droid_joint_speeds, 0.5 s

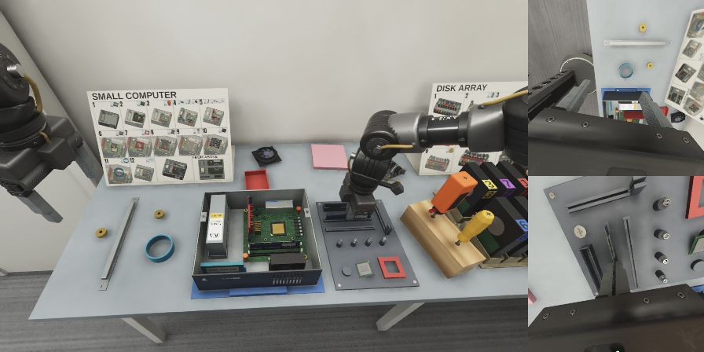R joints 92 30 -121 89 -60 2 60, 545 -273 32, 0 0 -100, -100 1 0, 2. L joints 134 44 -122 125 -73 25 -117, 430 311 306, 0 0 -100, 97 -23 0, 87. Torso joints 782. Base. Head -3 47. Camera 130 -4 652, 68 -4 -73, -5 -100 0

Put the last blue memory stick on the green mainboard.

[0.33, 0.02, 0.08, 0.31, -0.21, 0.15, 0.25, 1.00, 0.00, 0.00, 0.00, -0.01, 0.00, 0.01, 0.00, 0.21, -0.003, 0.000, 0.000, 0.000, 0.00, 0.00]
